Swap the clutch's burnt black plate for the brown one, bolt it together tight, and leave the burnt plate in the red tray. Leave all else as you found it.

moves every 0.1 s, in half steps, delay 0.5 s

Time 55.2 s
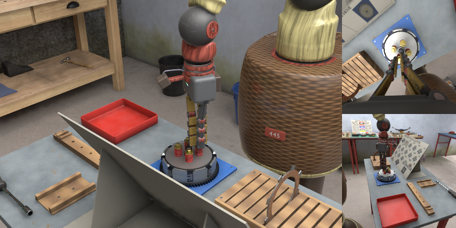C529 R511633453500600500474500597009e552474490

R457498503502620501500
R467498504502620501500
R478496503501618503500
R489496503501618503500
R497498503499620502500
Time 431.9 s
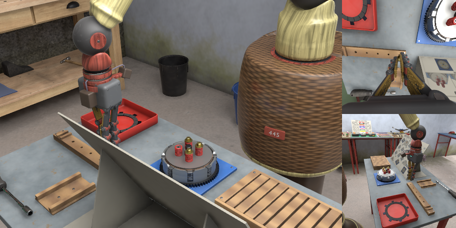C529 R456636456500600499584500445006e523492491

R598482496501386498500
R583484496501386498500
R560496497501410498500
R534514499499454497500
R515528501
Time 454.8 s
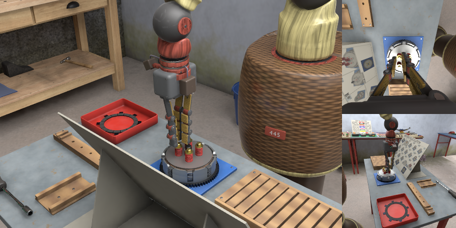C529 R498631453501600500560500580016e546476492

hold
hold
R501496503500500500500
hold
R502498501500500500484
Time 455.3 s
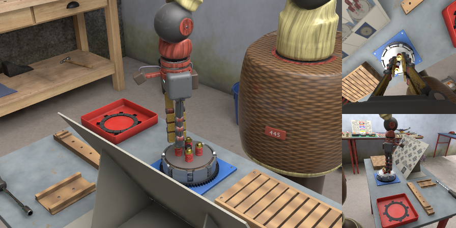C529 R499632453500600500478500597016e546476491

hold
hold
hold
hold
hold
hold
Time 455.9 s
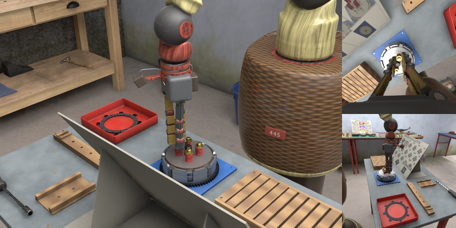C529 R499633453500600500477500597016e546477491

hold
R501496503500508500500
R499496502500548500500
R499496502500594500500
R499496502500618500500
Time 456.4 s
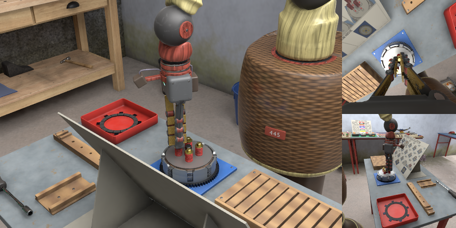C529 R499633453500600500477500597007e546477491

R499496502502622501500
R499496502502622501500
R499496502502622501500
R501496503499622502500
R501496503499622502500
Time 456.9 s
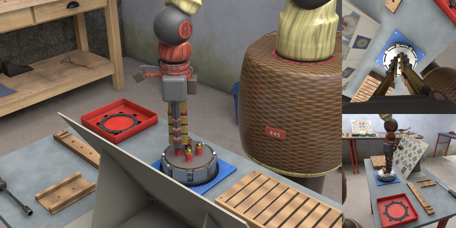C529 R499633453500600500521500598006e546477491

R501496503502624501500
R501496503503624499500
R501496503500622500500
R501496503500622500500
R501496503500624500500
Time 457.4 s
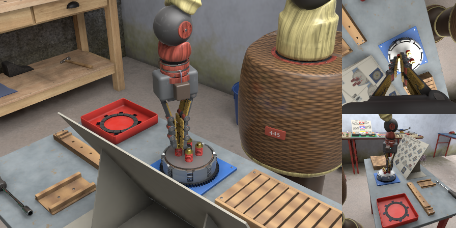C529 R498633453500600500597500526006e545477491

R501496503502624501500
R501496503502624501500
R502496501500622500500
R502496501499622502500
R502496501499624502500
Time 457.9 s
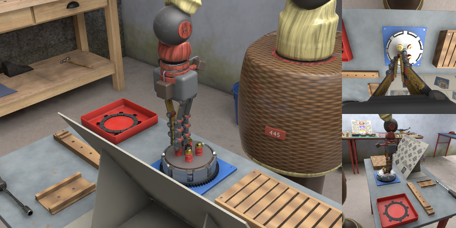C529 R498633453500600500567500426006e545477491

R502496501502624501500
R502496501500624500500
R502496501500624500500
R502496501499624502500
R502496501502624501500
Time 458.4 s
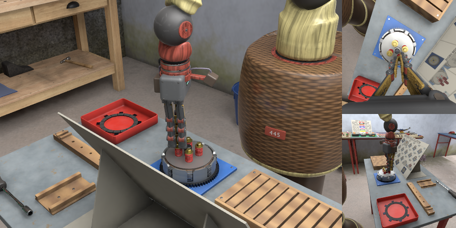C529 R499633453500600500465500406006e546477491

R502496501502616501500
R500496500500576500500
hold
hold
hold
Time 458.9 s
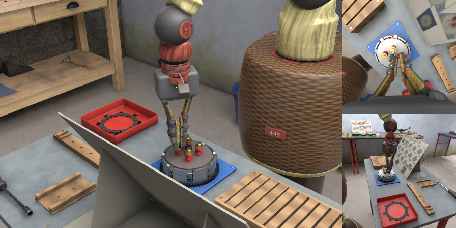C529 R499633453500600500401500489006e546477491

R502496501500502500510
hold
hold
R501496503499500502500
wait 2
R502498501
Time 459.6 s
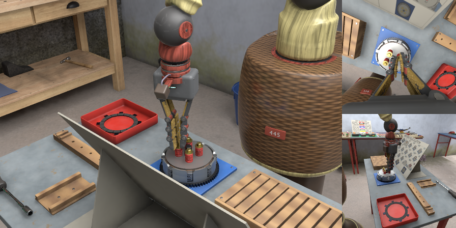C529 R499633453501600500406501533006e546477491

hold
R502492501
R501484503
R504482499500474500500
R511490493500426500500
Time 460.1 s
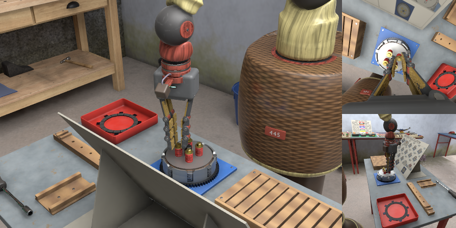C529 R499633453500600500406500533016e546477491

R517496487500390500500
R521498482500378500500
R521496480500376500500
R520496483500376500500
R516498489499376497500
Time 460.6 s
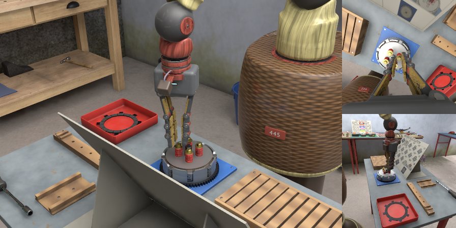C529 R499630453500600500402500520016e547476492

R510498495499376497500
R503498497498376499500
R502496501498376499500
R501496503500376500500
R499496502500376500500
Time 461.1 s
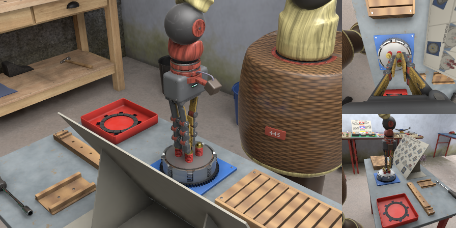C529 R504630448499600500437500422016e550476489

R500498500500376500500
R500498500500376500500
R502498501498376499500
R501496503498376499500
R501496503500376500500
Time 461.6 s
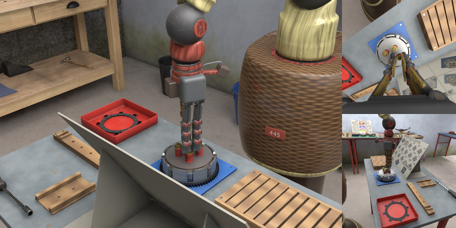C529 R505630447500600500542500409016e550476489

R499496502500374500500
R500498500500374500500
R500498500498376499500
R502498501498376499500
R501496503500376500500
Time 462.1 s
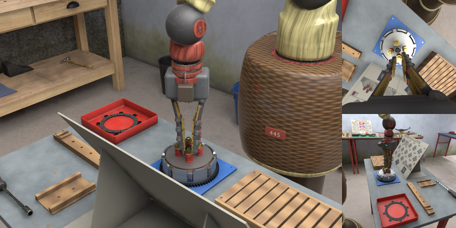C529 R505630447500600500600500497016e550476489

R501496503500376500500
R502496501498376499500
R502502501498402499500
R501508503500450500500
R501510503500486500500
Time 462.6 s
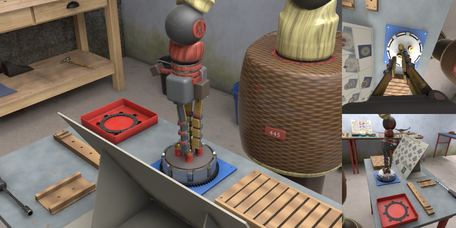C529 R505631447500600500546500589016e550476489

hold
hold
hold
hold
R502498501499500502484
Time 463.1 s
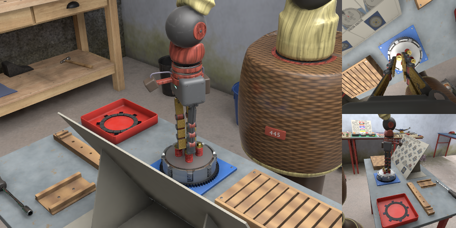C529 R505632447500600500470500595016e549477488

hold
R501498503500500500500
hold
hold
hold
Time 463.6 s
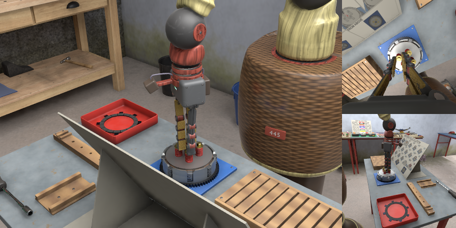C529 R505632447500600500470500596016e549477488

hold
hold
R501496503500526500500
R499496502500572500500
R499496502500606500500
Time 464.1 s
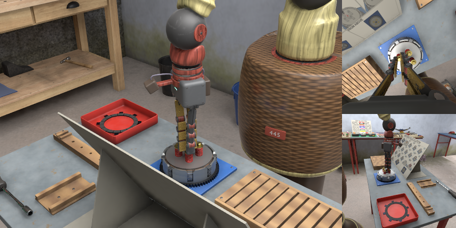C529 R505633447500600500470500595007e549477488

R499496502502618501500
R499496502502620501500
R499496502502620501500
R499496502500622500500
R501496503500622500500
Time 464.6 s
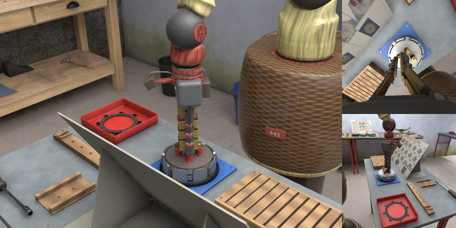C529 R505633447500600500503500600006e549477488

R501496504499620502500
R501496503502620501500
R501496503502620501500
R501496503500620500500
R501496503500622500500
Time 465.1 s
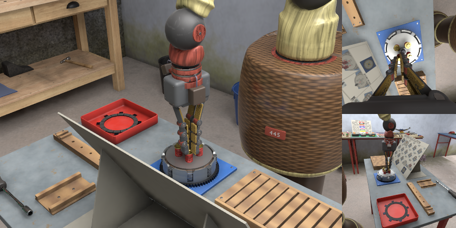C529 R505633447500600500590500545006e549477488

R501496503500622500500
R503496503500620500500
R503496503500620500500
R503496503502620501500
R503496503502620501500
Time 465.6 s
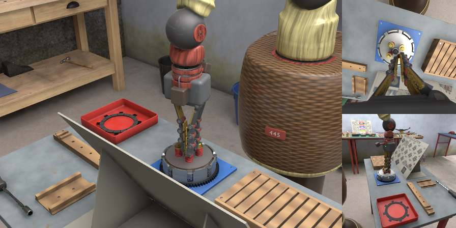C529 R505633447500600500582500442006e549477488

R504496501502620501500
R502496501500622500500
R502496501500622500500
R502496501500622500500
R502496501500620500500
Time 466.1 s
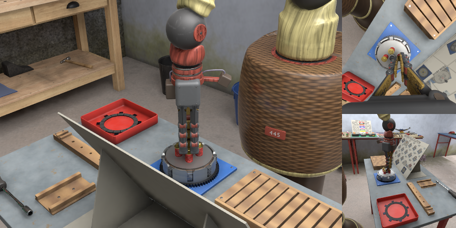C529 R505633447500600500488500401006e549477488

R502496501502620501500
R502496501502596501500
R502496501499550502500
R501496503499516502500
hold
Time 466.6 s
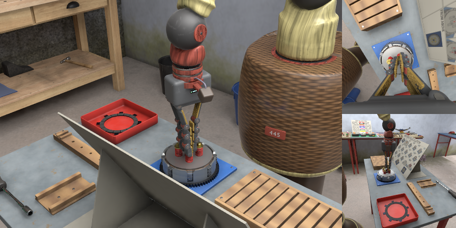C529 R505633447500600500407500464006e549477488

hold
hold
R501496503500500500510
hold
hold
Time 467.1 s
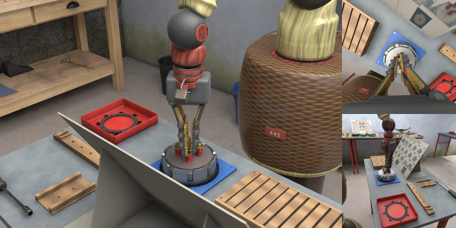C529 R505633447500600500402500518006e549477488

hold
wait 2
R500494500
R500486500
R501482509500474500500
R501488521500428500500
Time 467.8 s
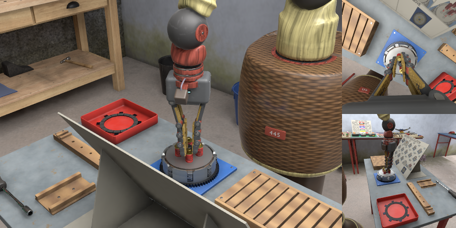C529 R505633447500600500402500518016e549477488

R501494534500394500500
R501498542501382498500
R500498544501380498500
R499498542498380499500
R500496532498380499500
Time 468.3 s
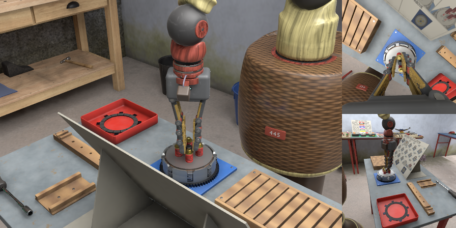C529 R505631448500600500400500505016e550476489

R499496521500378500500
R501498511502378501500
R501498504500380500500
R501498503500380500500
R501498503500380500500
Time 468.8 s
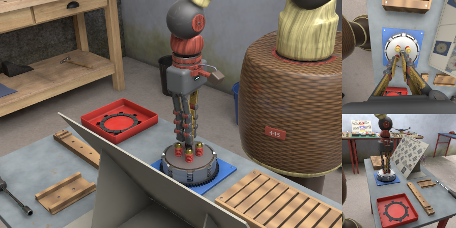C529 R505631458500600499446499416016e550474494

R502496501500380500500
R500496500500380500500
R500496500498380499500
R502498501498380499500
R502498501500380500500
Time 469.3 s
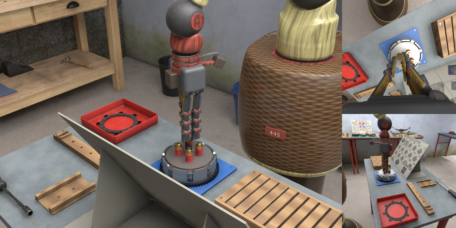C529 R505631460500600500550500413016e550474495

R501498503500378500500
R502500501500404500500
R502508501500452500500
R502510501
R501506503
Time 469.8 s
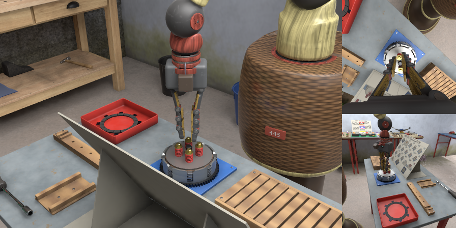C529 R505631459500600500600500502016e550474495

hold
hold
hold
R502498501500500500484
hold
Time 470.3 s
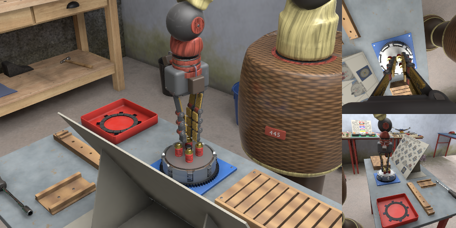C529 R505633459500600500584500554016e549475494

hold
R499496502
hold
hold
R501496503
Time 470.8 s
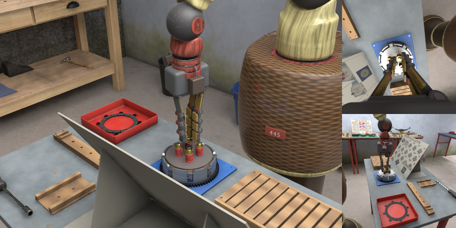C529 R505633459500600500584500554016e549475494

hold
R501496503500526500500
R499496502500574500500
R499496502499610502500
R499496502499622502500
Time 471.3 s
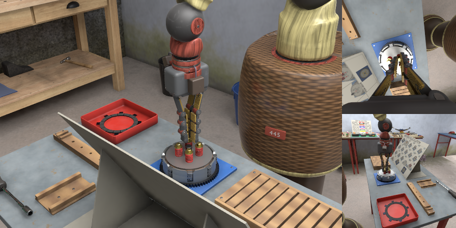C529 R505633459500600500584500554007e549475494

R501496503500624500500
R501496503500624500500
R501496503500624500500
R501496503500624500500
R501496503500624500500
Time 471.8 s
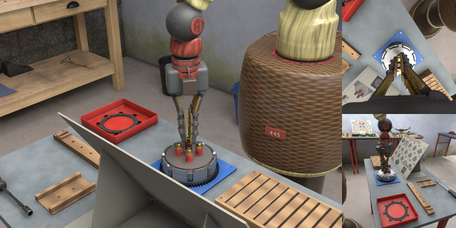C529 R505633459500600500600500501006e549475494

R501496503500624500500
R501496503502624501500
R502496501502624501500
R502496501500624500500
R502496501499624502500
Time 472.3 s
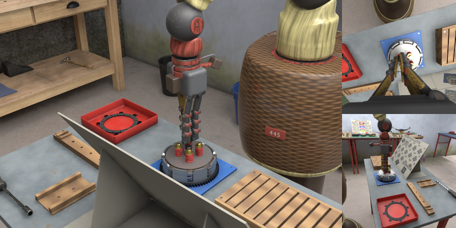C529 R505633460500600500545500411006e549475495

R502496501499626502500
R502496501502626501500
R502496501500624500500
R502496501500624500500
R502496501500598500500
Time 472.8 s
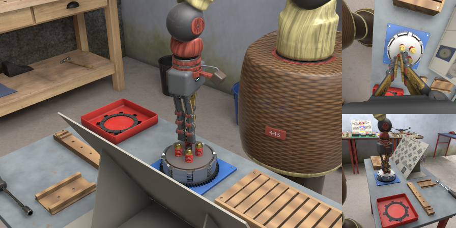C529 R505633460500600500440500420006e549475494

R499496502500552500500
hold
hold
hold
R501496503500500500510
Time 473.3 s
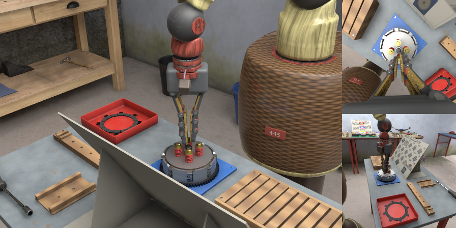C529 R505633459500600500401500517006e549475494

hold
hold
hold
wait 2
R502492501
R502484501
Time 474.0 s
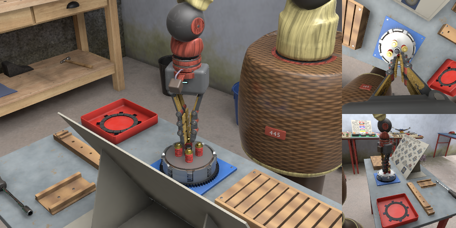C529 R505633459501600500404501529006e549475494

R505482497499474502500
R511490493499428502500
R515496486500394500500
R519498481500382500500
R521496480500380500500
